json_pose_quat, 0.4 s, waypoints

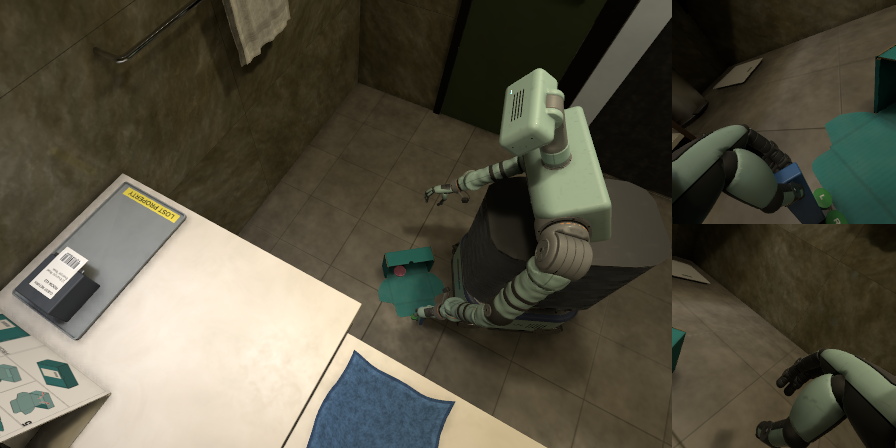R 348 -292 274, 23 21 -95, 95 -26 17, 40, tips 12 13 104, 18 66 105, 4 66 105. L 384 171 144, -1 -30 -95, -96 -27 10, 10, tips 13 -27 104, 18 -49 105, 4 -50 105. Base. Camera 661 684 1757, 6 -49 -87, -100 -9 -2
{"right": {"position": [0.348, -0.292, 0.274], "rotation": [0.011, -0.779, -0.607, -0.157], "gripper": 0.040, "thumb": [0.012, 0.013, 0.104], "index": [0.018, 0.066, 0.105], "middle": [0.004, 0.066, 0.105]}, "left": {"position": [0.384, 0.171, 0.144], "rotation": [0.128, 0.792, -0.590, 0.087], "gripper": 0.010, "thumb": [0.013, -0.027, 0.104], "index": [0.018, -0.049, 0.105], "middle": [0.004, -0.050, 0.105]}, "base": [0.000, 0.000, 0.000]}

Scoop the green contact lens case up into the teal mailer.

{"right": {"position": [0.348, -0.293, 0.274], "middle": [0.003, 0.066, 0.105]}, "left": {"position": [0.387, 0.165, 0.150], "rotation": [0.126, 0.789, -0.596, 0.085], "gripper": 0.000, "thumb": [0.014, -0.048, 0.097], "index": [0.017, -0.036, 0.100], "middle": [0.004, -0.042, 0.101]}}
